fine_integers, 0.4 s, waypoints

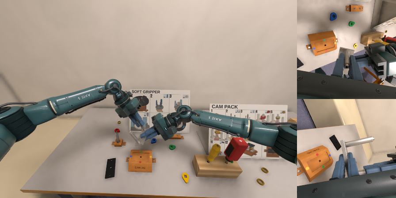R 448 39 198, -19 84 -51, 14 54 83, 8. L 495 62 232, -13 -53 -83, -24 -80 55, 14. Base. Head 3 31. Camera 119 4 594, 86 4 -51, 5 -100 0
44845,3912,19752,-384,-25380,-14081,836,49508,6236,23220,25333,-3649,-795,1357,0,0,0,461,5370

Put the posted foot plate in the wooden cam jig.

44970,3627,19972,-377,-25373,-14100,1982,49503,6237,23234,25337,-3655,-781,690,-4,-9,0,461,5370
